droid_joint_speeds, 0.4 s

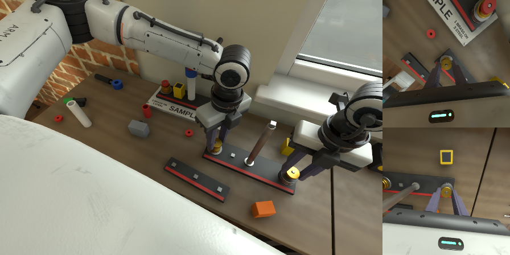R joints 86 35 -96 107 -95 83 -108, 426 -127 61, 0 0 -100, 0 -100 0, 35. L joints 94 29 -105 107 89 -76 137, 414 97 62, 0 0 -100, 87 -50 0, 35. Torso joints 314. Base. Head 28 54. Camera 135 34 514, 52 28 -81, 47 -88 0

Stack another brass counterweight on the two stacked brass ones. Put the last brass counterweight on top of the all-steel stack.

[-0.04, -0.01, -0.02, -0.02, -0.04, -0.03, -0.01, 1.00, -0.04, -0.01, -0.02, -0.02, -0.04, 0.03, 0.00, 1.00, 0.000, 0.000, 0.000, 0.000, 0.00, 0.00]
